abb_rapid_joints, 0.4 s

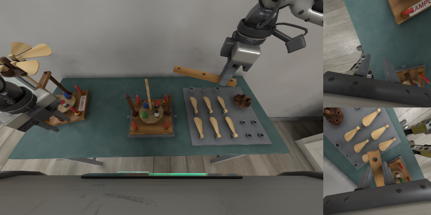R joints 96 54 -83 116 -81 99 -6, 384 -203 1088, 0 0 -100, -94 34 0, 25. L joints 87 97 -96 135 -96 83 -79, 270 360 982, 0 0 -100, 89 -46 0, 34. Torso joints 474. Base. Head 0 57. Camera 110 0 1333, 55 0 -84, 0 -100 0
T_ROB_R: MoveAbsJ [95.5,53.5,-82.6,116.4,-81.5,99.1,-6.3], vmax, fine, tool0;
T_ROB_R: g_MoveTo 24.9;
T_ROB_L: MoveAbsJ [87.3,97.2,-96.2,134.9,-96.1,83.4,-79.4], vmax, fine, tool0;
T_ROB_L: g_MoveTo 33.6;
Set_torso [473.6];
Set_base [0.0,0.0,0.0];
Set_head [0.1,56.9];

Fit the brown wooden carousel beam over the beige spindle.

T_ROB_R: MoveAbsJ [96.4,35.0,-81.2,109.5,-80.2,99.3,-5.5], vmax, fine, tool0;
T_ROB_R: g_MoveTo 0.0;
T_ROB_L: MoveAbsJ [87.3,97.3,-96.2,134.9,-96.1,83.3,-79.4], vmax, fine, tool0;
Set_base [-0.1,0.0,0.0];
